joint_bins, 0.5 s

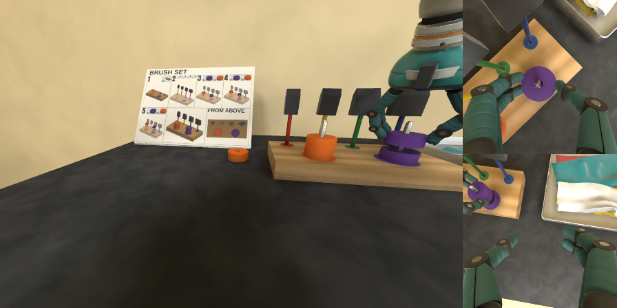R joints 90 141 -75 122 115 -54 89, 364 -511 179, 43 3 -90, 7 -100 0, 72, tips 0 -45 145, 12 44 147, -12 44 147. L joints 134 -8 -94 43 -75 58 -66, 482 -335 97, 27 -33 -91, -81 -58 -3, 47, tips 0 32 145, 12 -33 146, -12 -32 146. Torso joints 410. Base. Head 0 20. Camera 193 0 160, 94 0 -34, 0 -100 0

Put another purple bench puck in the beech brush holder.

128 128 128 128 128 128 128 147 128 128 128 128 128 128 128 128 128 125 127 126 128 126 126 129 65 128 128 128 128 128 128 128 128 128 128 128 128 128 128 128
